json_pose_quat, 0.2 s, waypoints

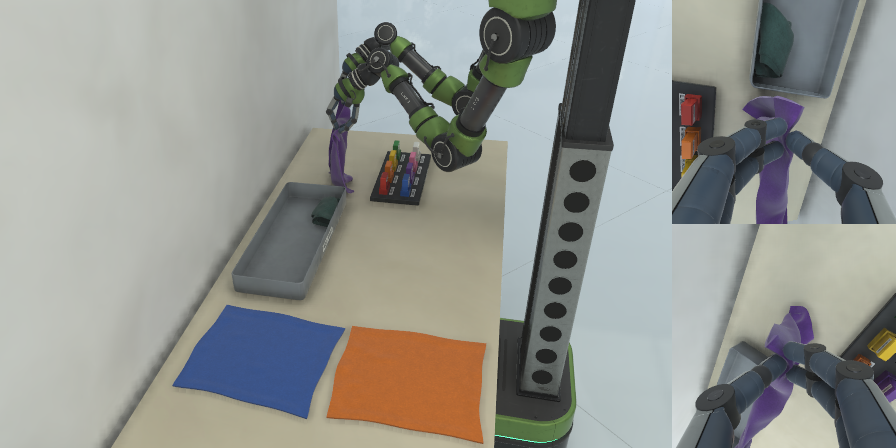R 588 -275 268, 27 18 -95, -79 -53 -32, 0, tips 0 -6 147, 12 8 147, -12 8 147. L 561 -77 267, 28 3 -96, 95 11 28, 0, tips 0 11 146, 12 -6 148, -12 -7 147. Base. Camera 108 1622 1080, 23 -80 -55, -97 -25 -4
{"right": {"position": [0.588, -0.275, 0.268], "rotation": [0.145, -0.870, 0.464, -0.077], "gripper": 0.000, "thumb": [0.000, -0.006, 0.147], "index": [0.012, 0.008, 0.147], "middle": [-0.012, 0.008, 0.147]}, "left": {"position": [0.561, -0.077, 0.267], "rotation": [0.093, 0.657, 0.740, 0.105], "gripper": 0.000, "thumb": [0.000, 0.011, 0.146], "index": [0.012, -0.006, 0.148], "middle": [-0.012, -0.007, 0.147]}, "base": [0.000, 0.000, 0.000]}

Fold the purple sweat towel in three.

{"right": {"position": [0.577, -0.267, 0.318], "rotation": [0.161, -0.853, 0.489, -0.092], "thumb": [0.000, 0.011, 0.138], "index": [0.012, -0.005, 0.142], "middle": [-0.012, -0.004, 0.142]}, "left": {"position": [0.557, -0.058, 0.319], "rotation": [0.111, 0.638, 0.750, 0.133], "thumb": [0.000, -0.005, 0.139], "index": [0.012, 0.006, 0.142], "middle": [-0.012, 0.006, 0.142]}}
